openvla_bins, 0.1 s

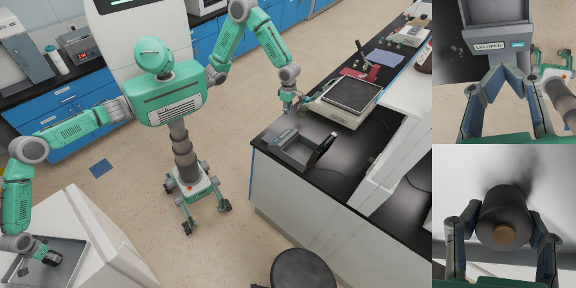R -717 498 978, 6 66 75, -98 -11 18, 54. L 360 -162 1132, 17 71 68, -65 60 -47, 0. Base. Camera 1041, -7 -66 -75

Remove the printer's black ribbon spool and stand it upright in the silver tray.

128 128 128 128 128 128 176 128 128 128 128 128 128 0 128 128 128
